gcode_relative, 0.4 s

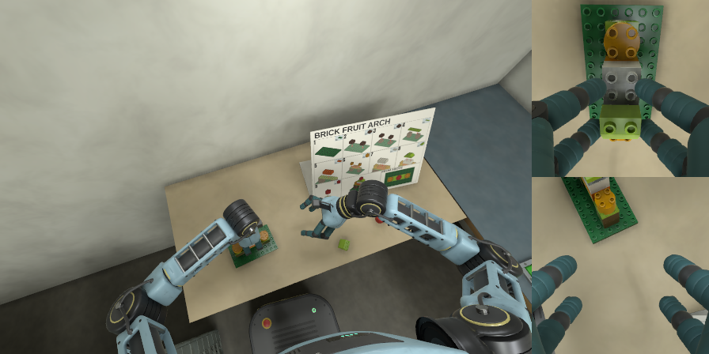R 403 -90 950, 15 55 -82, 97 -25 0, 63, tips 19 -40 131, 19 40 131, -19 40 131, -19 -40 131. L 406 99 892, 0 0 -100, 98 19 0, 20, tips 19 18 131, 19 -18 131, -19 -21 132, -19 21 132. Base. Camera 205 72 1708, 44 -8 -89, -24 -97 -3

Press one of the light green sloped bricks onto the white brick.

T1 G91 G1 X-0.4 Y-0.2 Z0.2 A0.0 B0.0 C0.0 S63.6
T2 G91 G1 X0.5 Y0.3 Z-10.2 A0.0 B0.0 C0.0 S20.1
T2 M100 (middle) 0.0 2.1 -2.0
T2 M100 (ring) 0.0 -2.0 -1.0
